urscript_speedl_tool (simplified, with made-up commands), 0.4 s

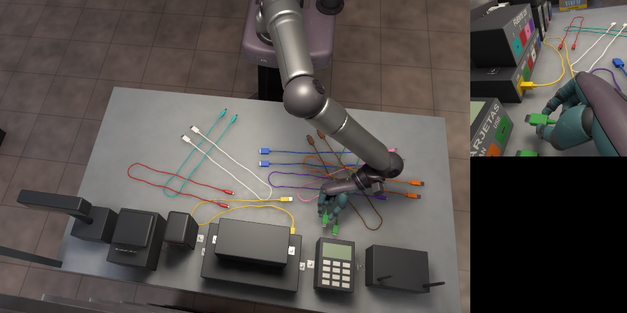R 204 1093 276, -27 71 -65, -94 -6 33, 5, tips 15 31 124, 16 58 126, 7 43 65, -10 41 58, -22 40 52. Base. Camera 1950, -6 91 40, 100 7 0

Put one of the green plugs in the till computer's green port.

speedl(in_tool([0.002, 0.013, -0.001, 0.01, 0.00, 0.01]), a=5)
rq_move(255)
set_thumb([-0.001, 0.003, -0.001])
set_index([0.000, -0.004, -0.001])
set_middle([0.000, 0.003, -0.003])
set_ring([-0.001, 0.004, -0.002])
set_little([-0.002, 0.004, -0.004])
set_base([0.000, 0.000, 0.000])
